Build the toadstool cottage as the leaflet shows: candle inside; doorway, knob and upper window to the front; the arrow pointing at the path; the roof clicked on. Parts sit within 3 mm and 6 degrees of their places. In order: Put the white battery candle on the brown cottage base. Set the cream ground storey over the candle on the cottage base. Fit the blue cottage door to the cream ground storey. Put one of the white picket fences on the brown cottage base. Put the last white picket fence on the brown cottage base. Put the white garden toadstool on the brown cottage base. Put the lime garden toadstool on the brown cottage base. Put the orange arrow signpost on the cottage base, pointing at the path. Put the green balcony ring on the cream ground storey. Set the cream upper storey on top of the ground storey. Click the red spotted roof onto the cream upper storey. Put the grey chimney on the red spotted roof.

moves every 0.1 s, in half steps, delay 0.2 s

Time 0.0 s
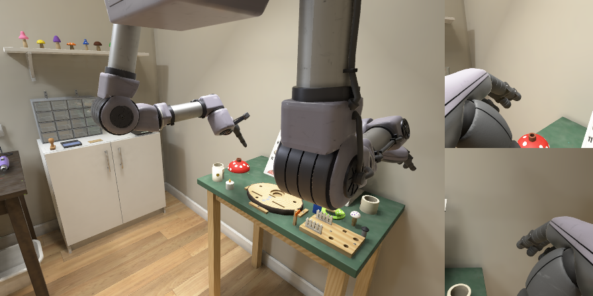C519 R611571412528586543593464511096t515488623i526605624m505606625r484606622l460602603e525533322 L511569485549573548532536412096t515512623i526395624m505394625r484394622l460398603e428529395

hold
L498500507501500502500
L496502518504502505500
L490504539507504508500
L482506559511504513500
L475502581514504516500
L471498595515504520500
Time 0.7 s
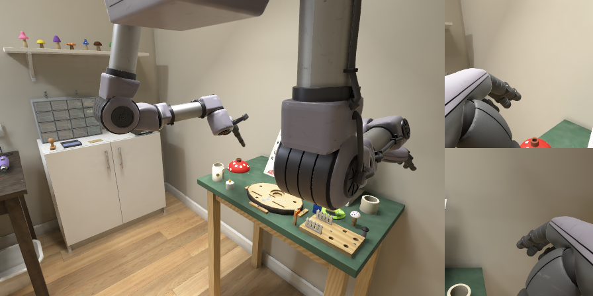C519 R611571412528586543593464511096t515488623i526605624m505606625r484606622l460602603e525533322 L509570493546573550528542414096t515512623i526395624m505394625r484394622l460398603e426530402

L466492603518504521500
L463488602518502521500
L463486593515500520500
L467482581514500516500
L474484564511500513500
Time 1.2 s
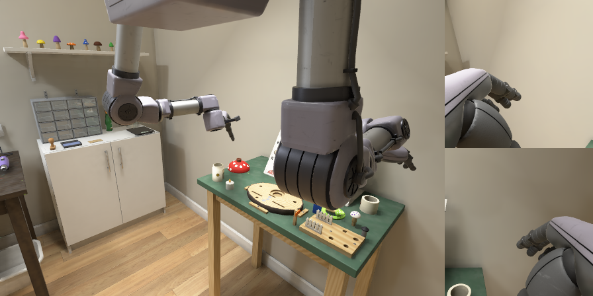C519 R611571412528586543593464511096t515488623i526605624m505606625r484606622l460602603e525533322 L501568518535572560517558420096t515512623i526395624m505394625r484394622l460398603e422527424

L481488543507500508500
L491494522
L496498508503498501500
hold
hold
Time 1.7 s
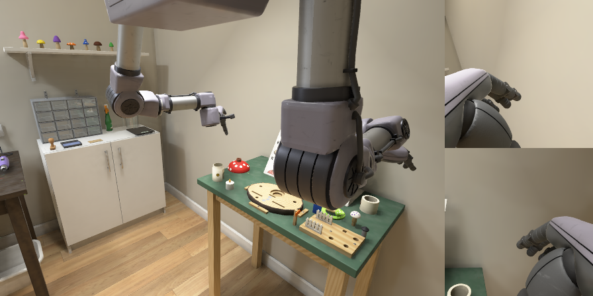C519 R611571412528586543593464511096t515488623i526605624m505606625r484606622l460602603e525533322 L497565528530570564513564424096t515512623i526395624m505394625r484394622l460398603e420525432

R499498498
R502494487
R502486470
R504478446500504500500
R507468421500508500500
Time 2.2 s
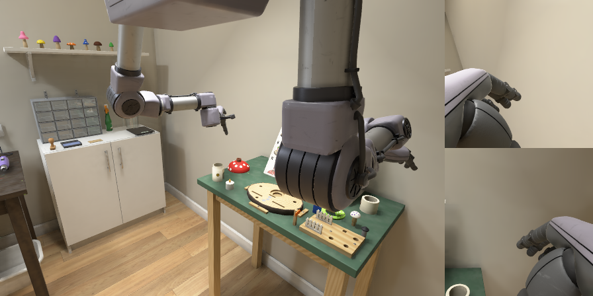C519 R611570409528586543593464511096t515488623i526605624m505606625r484606622l460602603e526533319 L497565528530570565514564424096t515512623i526395624m505394625r484394622l460398603e421525431

R511462403501516504500
R513458396503528508500
R510460401504544511500
R508468413505558513500
R506474426506568513500
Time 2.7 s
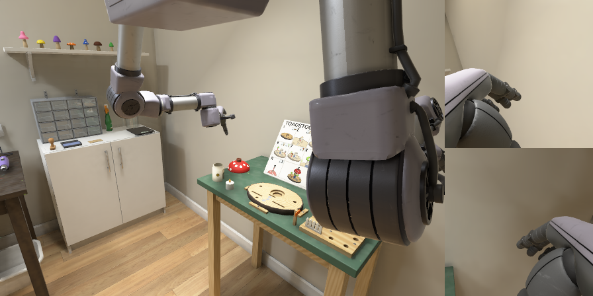C519 R613560386532586539595468492096t515488623i526605624m505606625r484606622l460602603e529528299 L497565528530570565514564424096t515512623i526395624m505394625r484394622l460398603e421525431

R506476432508572512500
R505480441510572511500
R507480442512574511500
R506482445514574510500
R505484447515574507500
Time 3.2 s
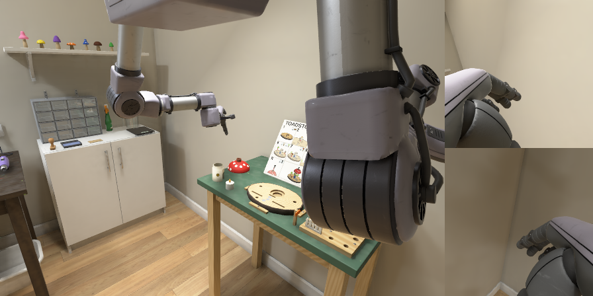C519 R614554368542587524575482436096t515488623i526605624m505606625r484606622l460602603e528530304 L497565528530570565514564424096t515512623i526395624m505394625r484394622l460398603e421525431

R505486447515574506500
R506486449514574504500
R507488453513564502500
R504494469509542501500
R504498486503518501500
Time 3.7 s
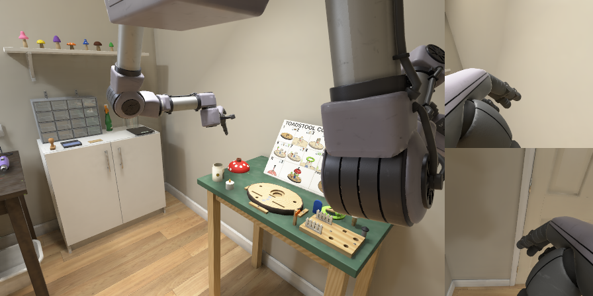C519 R616550354549587508524496403096t515488623i526605624m505606625r484606622l460602603e539530310 L497565528530570565514564424096t515512623i526395624m505394625r484394622l460398603e421525431

hold
R500500500
hold
hold
R503500501
R503502503501500497500
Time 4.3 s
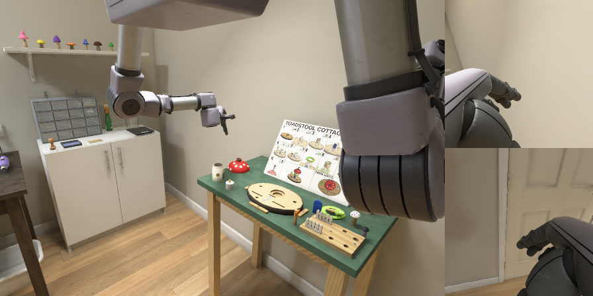C519 R616550352549587505516497401096t515488623i526605624m505606625r484606622l460602603e541529310 L497565528530570565514564424096t515512623i526395624m505394625r484394622l460398603e421525431

R506502506504500492500
R510502509507500489500
R515502512507500485500
R516504516511500482500
R515504520514498478500
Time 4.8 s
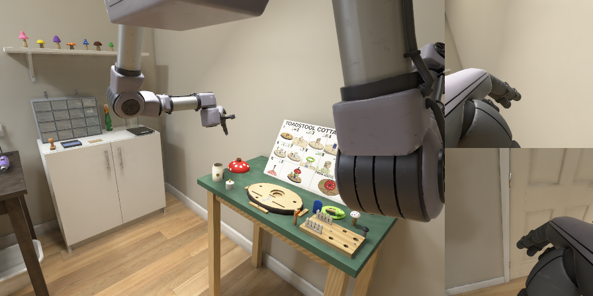C519 R618550354556583508516500401096t515488623i526605624m505606625r484606622l460602603e540530311 L497565528530570565514564424096t515512623i526395624m505394625r484394622l460398603e421525431

R519502523517496475500
R520502527520496472500
R519502531524496471500
R518500534526494470500
R516500539529494469500
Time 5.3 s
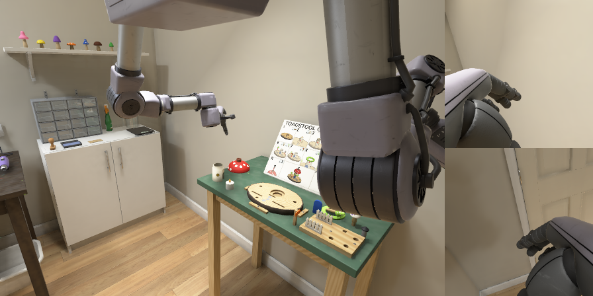C519 R624550361572566521519511402096t515488623i526605624m505606625r484606622l460602603e534531312 L497565528530570565514564424096t515512623i526395624m505394625r484394622l460398603e421525431

R511498545533492467500
R506496549537488466500
R504494549541486465500
R502490548544486463500
R502482542546484461500
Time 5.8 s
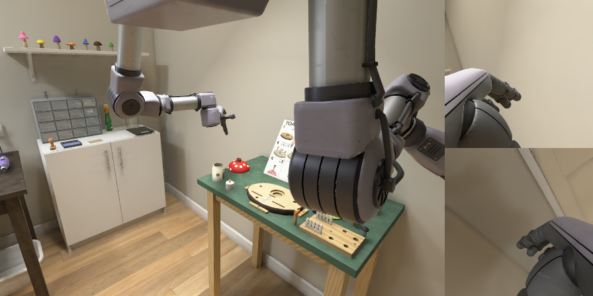C519 R628548373584533543533531411096t515488623i526605624m505606625r484606622l460602603e526532314 L497565528530570565514564424096t515512623i526395624m505394625r484394622l460398603e421525431

R504472530544482457500
R508466516541478454500
R507462508535474454500
R502464506529468456500
R497472510524462464500
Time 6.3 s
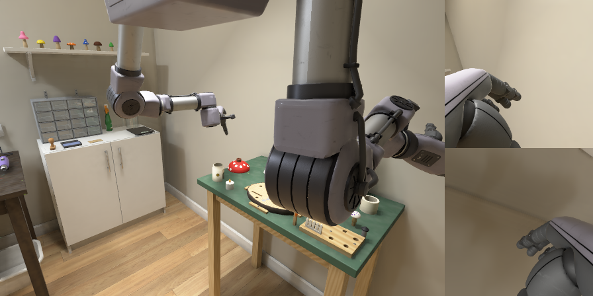C519 R629539381578483560561541433096t515488623i526605624m505606625r484606622l460602603e520532312 L497565528530570565514564424096t515512623i526395624m505394625r484394622l460398603e421525431

R489486517518454473500
R481500524509448484500
R471510533500442494500
R465512540487442498500
R461508547473446497500e501498491
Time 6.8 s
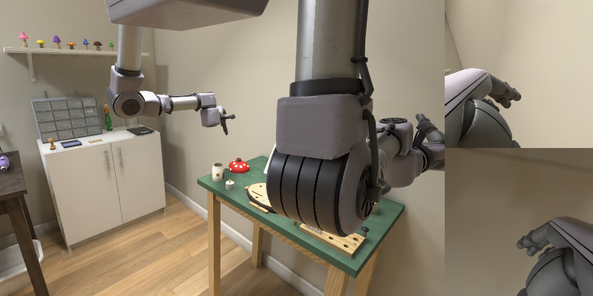C519 R624536387541461582590533470096t515488623i526605624m505606625r484606622l460602603e520531306 L497565528530570565514564424096t515512623i526395624m505394625r484394622l460398603e421525431

R461504552461450490500
R462504549449458488500
R469504534444468484500
R479510518440476485500
R491514503436484486500
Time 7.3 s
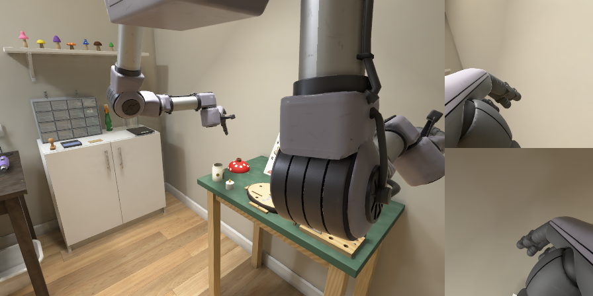C519 R613539399503493600598522499096t515488623i526605624m505606625r484606622l460602603e520530306 L497565528530570565514564424096t515512623i526395624m505394625r484394622l460398603e421525431

R501518485435494489500
R510520469436504493500
R520522455440514498500
R527522444444526504500
R530528434450538513500
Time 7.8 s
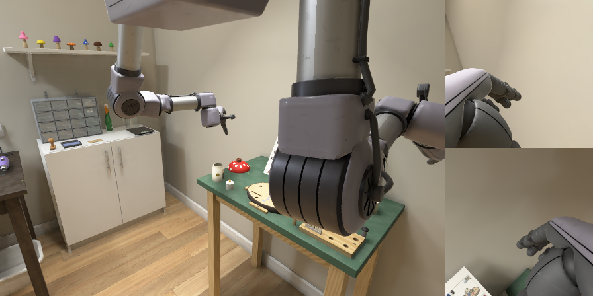C519 R614545394500547588599515492096t515488623i526605624m505606625r484606622l460602603e521531308 L497565528530570565514564424096t515512623i526395624m505394625r484394622l460398603e421525431

R529532431456548520500
R528532427461558522500
R521528427467564522500
R512520430472566518500
R503512435477566512500
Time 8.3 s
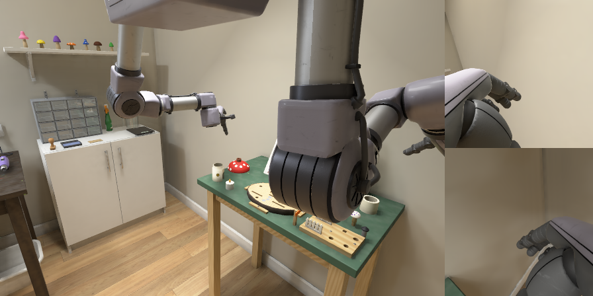C519 R621554374522577560581520445096t515488623i526605624m505606625r484606622l460602603e523532317 L497565528530570565514564424096t515512623i526395624m505394625r484394622l460398603e421525431

R498502439479564507500
R492496446482558504500
R489490451484554501500
R486486458485550499500
R484484465487544498500
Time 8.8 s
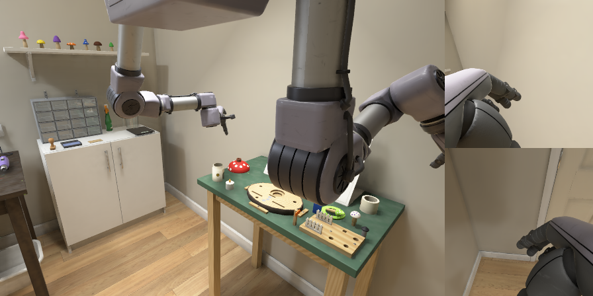C519 R621554357541587529540512409096t515488623i526605624m505606625r484606622l460602603e524533326 L497565528530570565514564424096t515512623i526395624m505394625r484394622l460398603e421525431

R484486472489538498500
R486486477490532495500
R488488483492524496500
R490490489495518498500
R494494494496512499500
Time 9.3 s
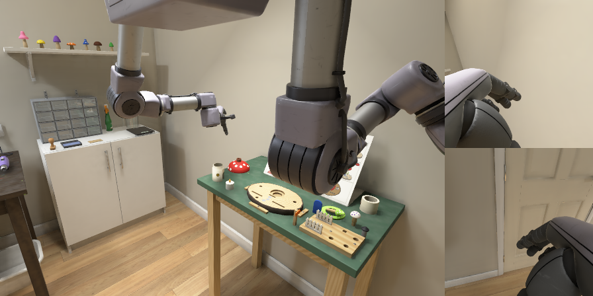C519 R617550349549587506509502400096t515488623i526605624m505606625r484606622l460602603e525533332 L497565528530570565514564424096t515512623i526395624m505394625r484394622l460398603e421525431

R497498499497506499500
hold
hold
hold
Rm500491500r500498500
Rm500470494r502475500l502490504
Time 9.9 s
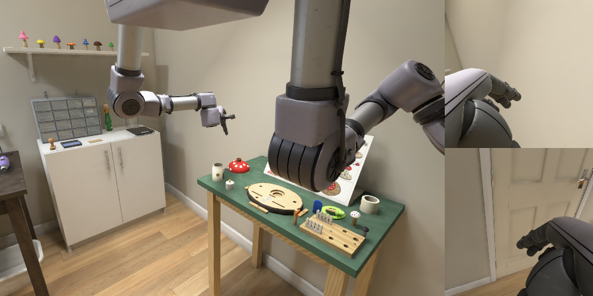C519 R616549348550587502503500400096t515488623i526605624m505606625r484606622l460602603e525532333 L497565528530570565514564424096t515512623i526395624m505394625r484394622l460398603e421525431

Rm500447474r505445484l508461504
Ri500499500m500449453r504441458l512439482
Rm500469457r502461446l510448455
Rr500488463l504475457
Rm500499492r500498484
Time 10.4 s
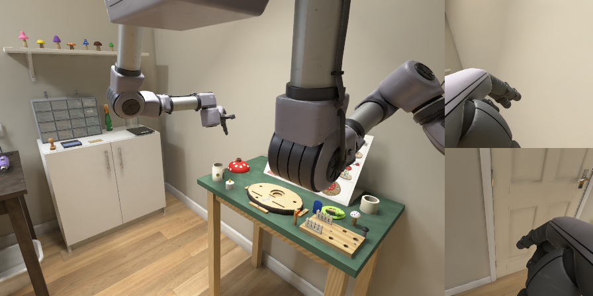C519 R616549348550587502503500400072t515488623i526604625m505545583r489542583l473541587e525532333 L497565528530570565514564424096t515512623i526395624m505394625r484394622l460398603e421525431

Rm500500498r500500495l500500493
Rm500500499l500500495
B499505504
B498514509
B497524516
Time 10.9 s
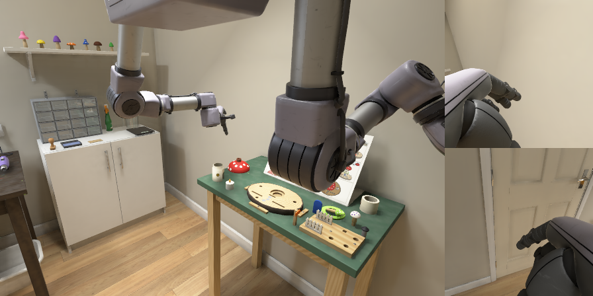C519 R616549349550587502504500400072t515488623i526604624m505544575r489540566l473537560e525532334 L496565528530570565514564424096t515512623i526395624m505394625r484394622l460398603e420525431

B495533522
B493542528
B491550533
B490557538
B489562543
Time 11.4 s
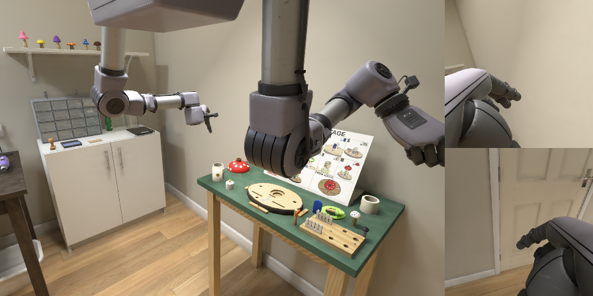C519 R603549371550587506512500401071t515488623i526604624m505544575r489540566l473537559e513532349 L469565540524570567520564426096t515512623i526395624m505394625r484394622l460398603e401525438

B489566545
B488570547
B487572548
B486573550
B487571549
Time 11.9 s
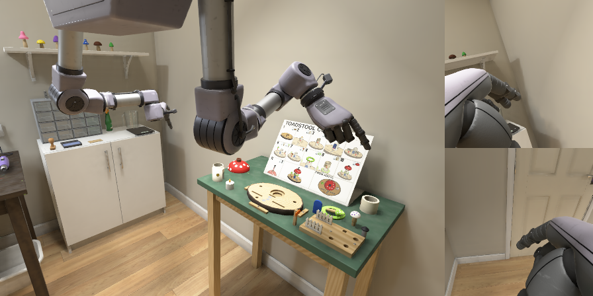C519 R571549412548587514528500404071t515488623i526604624m505544575r489540566l473537559e487532376 L411565558513570570532564430096t515512623i526395624m505394625r484394622l460398603e361525445

B488569547
B488569546
L498500501 B488564543
R501500497 B490558539
B491551535
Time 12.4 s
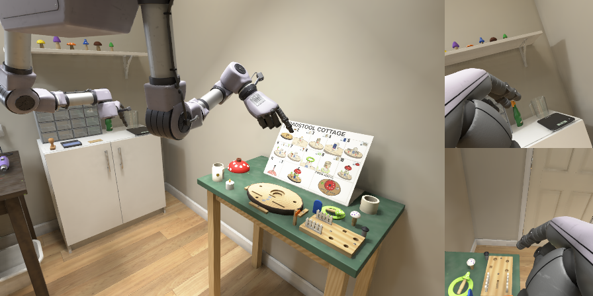C519 R532549448545587521543500410071t515488623i526604624m505544575r489540566l473537559e455532398 L350565565501570571543564436096t515512623i526395624m505394625r484394622l460398603e320525446

B493545531
B494536525
B496526518
B498517511
hold
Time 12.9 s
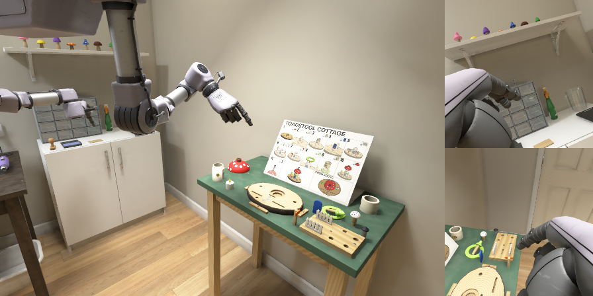C519 R506549466543587526552500415071t515488623i526604624m505544575r489540566l473537559e434532408 L313565564494570571549564441096t515512623i526395624m505394625r484394622l460398603e295525442

hold
hold
hold
hold
hold
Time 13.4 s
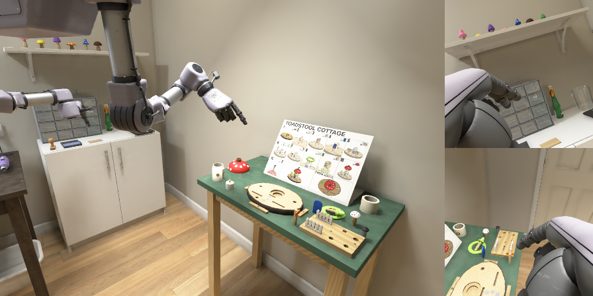C519 R504549468543587526553500415071t515488623i526604624m505544575r489540566l473537559e433532409 L311565564493570571550564441096t515512623i526395624m505394625r484394622l460398603e293525442

hold
R500506500 L500506500
R500516500e500516500 L500516500e500516500
R500530500e500532500 L500530500e498532501
R500540500e500544500 L500542500e498544501
R500550500e499546498 L500550500e504546499
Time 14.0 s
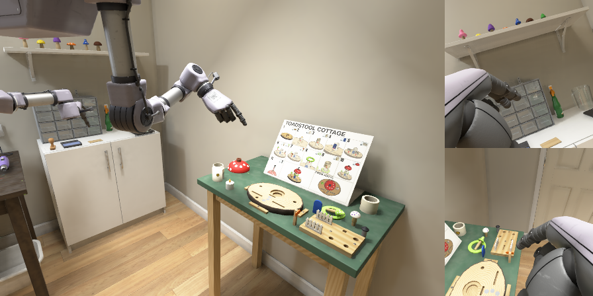C519 R504552468542587526553500415071t515488623i526604624m505544575r489540566l473537559e433535409 L311567564493570571550564441096t515512623i526395624m505394625r484394622l460398603e293528442

R500556500e499546498 L500554500e506548500
R500552500e499544498 L500552500e504546501
R500546500e500544500 L500548500e502544499
R500544500e500544500 L500546500e500544500
R500540500e500544500 L500540500e497542499
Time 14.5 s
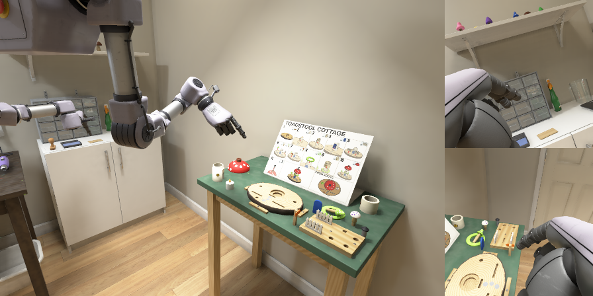C519 R504564468543587526553500415071t515488623i526604624m505544575r489540566l473537559e433547409 L311580564494570571550564441096t515512623i526395624m505394625r484394622l460398603e294540442

R500542500e500544500 L500540500e498542501
R500544500e500544500 L500542500e498544501
R500544500e500544500 L500544500e500544500
R500542500e501544502 L500542500e498544501
R500544500e500544500 L500544500e500544500
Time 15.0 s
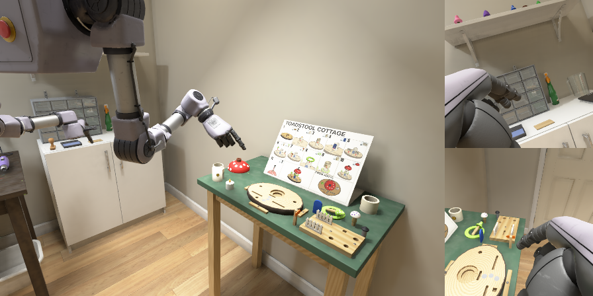C519 R504576468543587526553500415071t515488623i526604624m505544575r489540566l473537559e433558409 L311591564493570571550564441096t515512623i526395624m505394625r484394622l460398603e294551442

R500546500e500546500 L500546500e500546500
R500544500e500544500 L500544500e500544500
R500540500e501542502 L500540500e498542501
R500534500e501542504 L500534500e494540500
R500522500e501534504 L500524500e492532501
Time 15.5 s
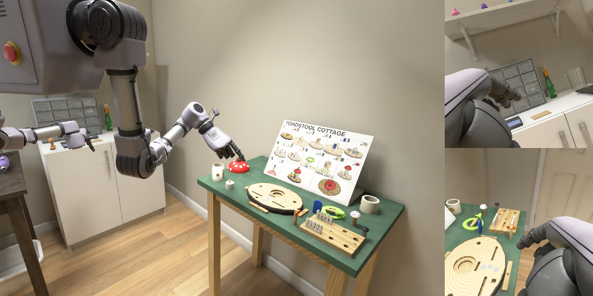C519 R504587468543587526553500415071t515488623i526604624m505544575r489540566l473537559e433569409 L311602564493570571550564441096t515512623i526395624m505394625r484394622l460398603e294563442

hold
hold
hold
hold
hold
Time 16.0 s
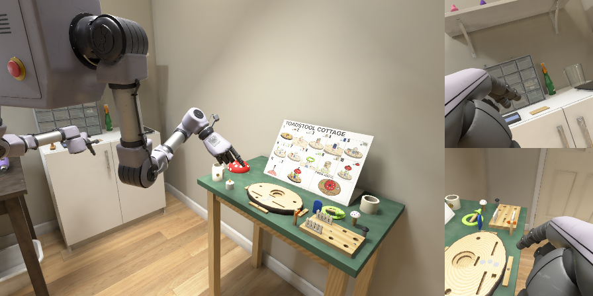C519 R504590468543587526553500415071t515488623i526604624m505544575r489540566l473537559e433574409 L311606564493570571550564441096t515512623i526395624m505394625r484394622l460398603e293567442

R499506503500494500500t500502500i499494501
R499510504500486500500t500505501i499490501
R498520505501476502500t500508501i499488501
R498528507503464501500t500510501i499489500
R498538511503452503500t500511500i499490500
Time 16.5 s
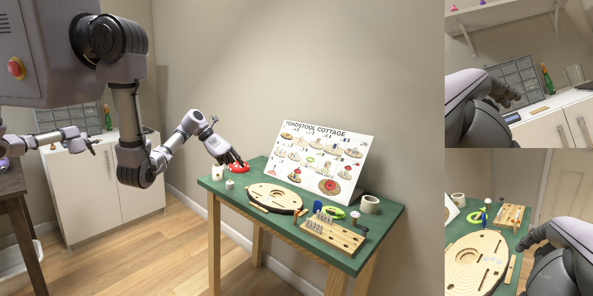C519 R504592469540587530560500420062t515493624i525595626m505544575r489540566l473537559e432574406 L311606564493570571550564441096t515512623i526395624m505394625r484394622l460398603e293567442

R496546514503444503500t500511500i499489500
R497552516503440503500t500511500i500495500
R496556514503440503500t500506500i500496500
R496554514503446503500t500505500i500498500
R496550514501456504500t500499500i500499500
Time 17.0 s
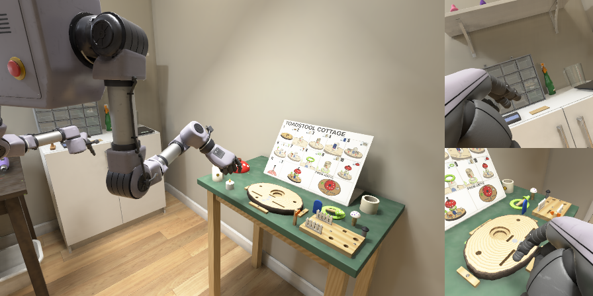C519 R502604473519587546590504456040t515509624i524582626m505544575r489540566l473537559e433573390 L311606564493570571550564441096t515512623i526395624m505394625r484394622l460398603e293567442

R498540511501468504500t500509500i499491499m500500499r500500499l500500499
R498528507501480502500t499500500i500499500m500500499r500499500l500500501
R501514502m500499500l500500501
Rt500499500m500500501r500500501l500500501
Ri500502500
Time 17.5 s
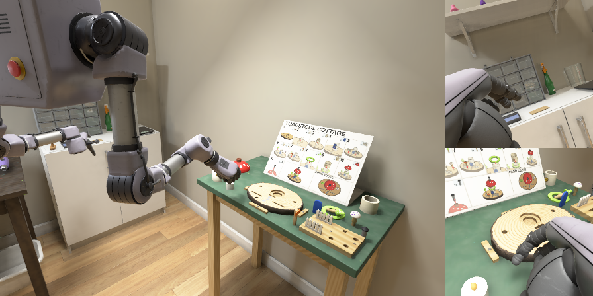C519 R501613475505587549598506480035t515512624i523579625m505544574r489540566l473537560e437572384 L311606564493570571550564441096t515512623i526395624m505394625r484394622l460398603e293567442

R500500500
R501502502
R501506508
R502512518
R502524531
R504534541
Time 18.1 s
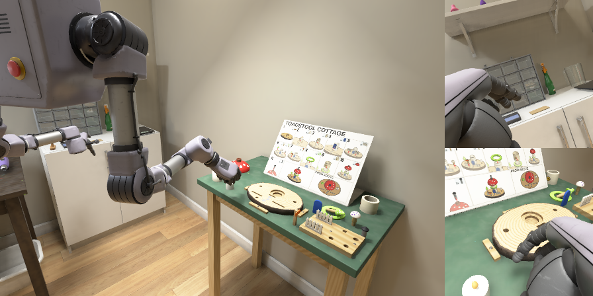C519 R501614477505587549598506480035t515512624i524580625m505544575r489540567l473537560e437573386 L311606564493570571550564441096t515512623i526395624m505394625r484394622l460398603e293567442

R504540547
R505538545
R504534535
R502528523
R501520510
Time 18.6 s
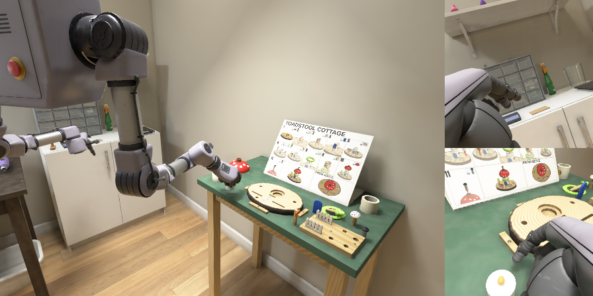C519 R503624488505587549598506480035t515512624i524580625m505544575r489540567l473537560e437574397 L311606564493570571550564441096t515512623i526395624m505394625r484394622l460398603e293567442

R500512506
hold
hold
hold
Rt500502500i500498500
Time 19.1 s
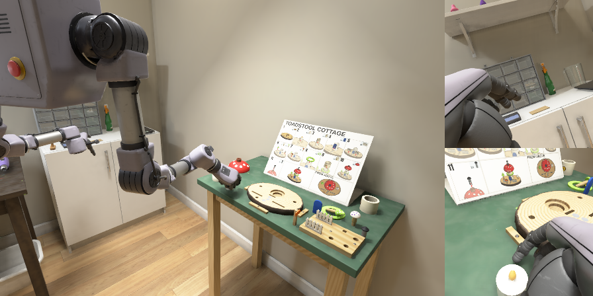C519 R503626490505587549598506480035t515513624i524580625m505544575r489540567l473537560e437574399 L311606564493570571550564441096t515512623i526395624m505394625r484394622l460398603e293567442

Rt500505500i500495500
Rt500508500i499492500
Rt500511500i499490500
Rt500511500i499490500
Rt500502500i500497500m500500499r500500499l500500499
Rt501505498i500493498m500500497r500500497l500500498
Rt501508498i499491497l500500497
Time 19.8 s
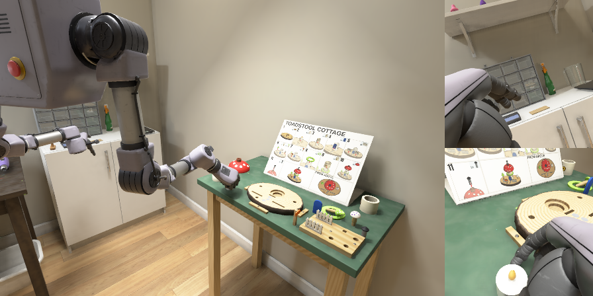C519 R503626490505587550598506480021t515522625i523571626m505544575r489540566l473537560e437574399 L311606564493570571550564441096t515512623i526395624m505394625r484394622l460398603e293567442

Rm500500497r500500497
R501498502t501511498i499491498m500500497r500500497l500500497
R501494502m500500497r500500497
R500486500m500500497r500500497l500500498
R501480497m500500497r500500497l500500498
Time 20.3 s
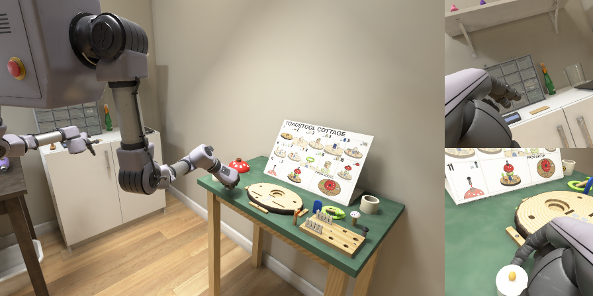C519 R503626490505587549598506480020t514522624i522569625m505544570r489540562l473537555e437574399 L311606564493570571550564441096t515512623i526395624m505394625r484394622l460398603e293567442

R502476499
R500474500m500500497r500501497l500501498
R500478500
R500486500m500500497l500501498
Rt502509499i499490498r500501499
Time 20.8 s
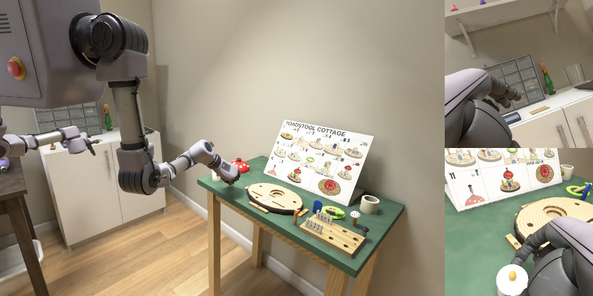C519 R503620489505587550598506480019t514522624i523570625m505544565r488541557l473538553e437574398 L311606564493570571550564441096t515512623i526395624m505394625r484394622l460398603e293567442

R501496502
Rm500501499r500501499l500501499
hold
R502500499
R511492496
R526484489
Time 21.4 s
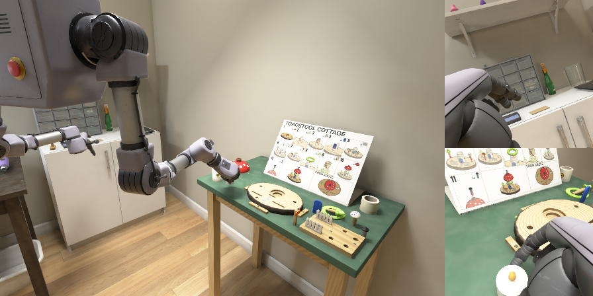C519 R503619490505587549598506480020t514522624i522569625m505545563r488542556l472539551e437574398 L311606564493570571550564441096t515512623i526395624m505394625r484394622l460398603e293567442

R552476480503504501500
R580474468501506502500
R606478459500508500500t502510498i499491498r500501500l500501500
R621486454500510500500
R628498449500512500500
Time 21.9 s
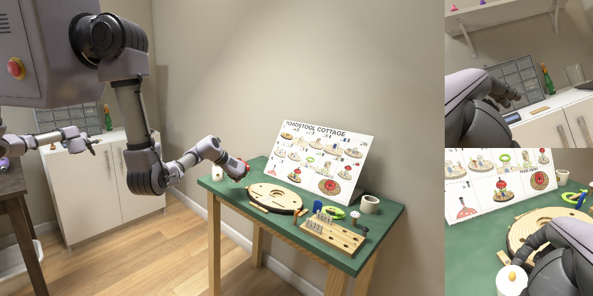C519 R515615485506586550597507477020t514522624i522569625m505545563r488542556l472539551e452572393 L311606564494570571550564441096t515512623i526395624m505394625r484394622l460398603e293567442

R627506450500510500500
R610518458500508500500
R593526463500508500500
R562528476
R535526486
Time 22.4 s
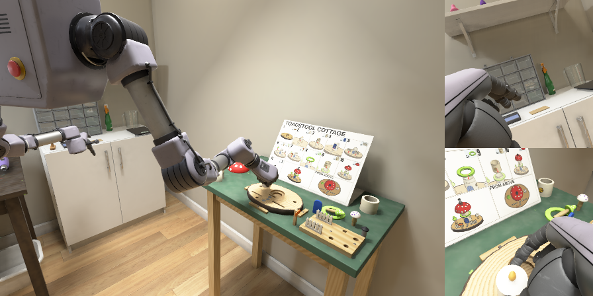C519 R546616472510586550595507469020t514522624i522569625m505545563r488543556l472540551e474563387 L311606564494570571550564441096t515512623i526395624m505394625r484394622l460398603e293567442

R513522494
R501516497
R498508501
hold
hold
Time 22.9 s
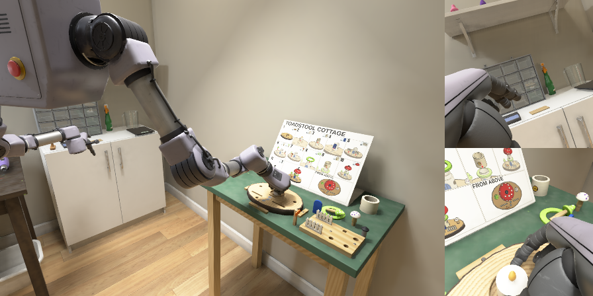C519 R553621469510586550594507468020t514522624i522569625m505545563r488543556l472540551e475562389 L311606564493570571550564441096t515512623i526395624m505394625r484394622l460398603e293567442

R500502500
R498504501498502501500
R498508501
R500508500500500500500
R500508500
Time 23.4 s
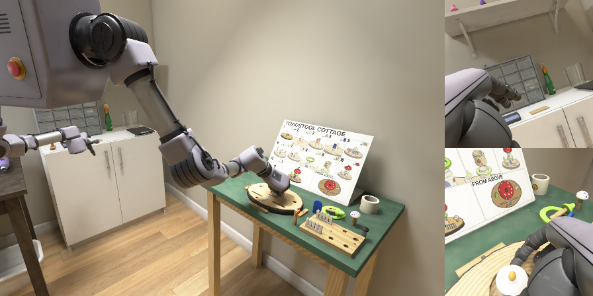C519 R552622469511587549594507467020t514522624i522569625m505545563r488543556l472540551e475563390 L311606564493570571550564441096t515512623i526395624m505394625r484394622l460398603e293567442

R500510500
Rt503510498
hold
hold
hold
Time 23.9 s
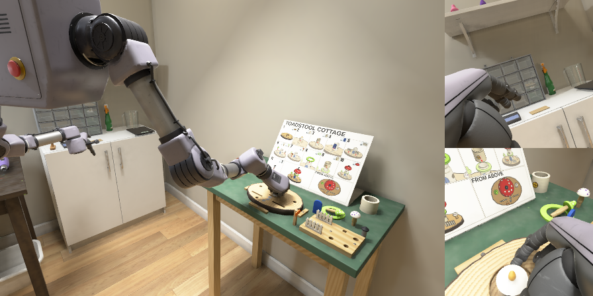C519 R552624469511586549594507467020t515522624i522569625m505545563r488543556l472540551e474563391 L311606564493570571550564441096t515512623i526395624m505394625r484394622l460398603e293567442

hold
hold
Rt501505499i499495499
Rt500499500i500499500
Ri500501500
hold
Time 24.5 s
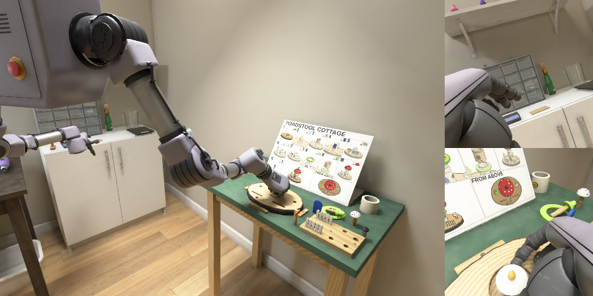C519 R552624469511586549594507467021t515522624i523570626m505545563r488543556l472540551e474563391 L311606564493570571550564441096t515512623i526395624m505394625r484394622l460398603e293567442

Rt500499500i500501500
Ri500501500
Rt500495500i500505500m500500501
Rt500494500i500507500m500499505r500498504l500499504
Rm500500506r500499505l501497505
